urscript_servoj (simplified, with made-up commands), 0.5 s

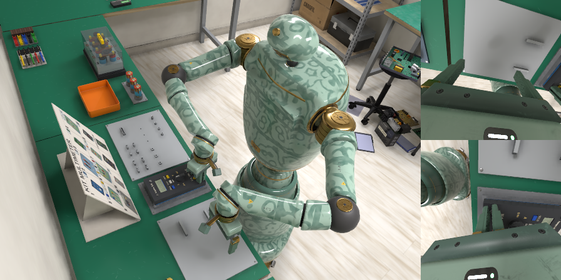R joints 93 9 -100 97 111 -96 13, 420 22 862, 0 -1 -100, 96 28 0, 7. L joints 100 53 -97 102 121 -101 78, 497 278 927, 0 0 -100, -4 -100 0, 110. Torso joints 289. Base. Camera 880 688 1953, -40 -55 -73, -85 52 8
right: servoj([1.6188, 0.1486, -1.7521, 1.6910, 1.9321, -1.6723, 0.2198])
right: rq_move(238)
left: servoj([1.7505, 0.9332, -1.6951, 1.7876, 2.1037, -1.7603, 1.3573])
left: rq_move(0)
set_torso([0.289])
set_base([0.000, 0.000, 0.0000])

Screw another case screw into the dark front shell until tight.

right: servoj([1.6558, 0.1407, -1.7942, 1.6808, 1.9439, -1.6140, 0.5781])
right: rq_move(255)
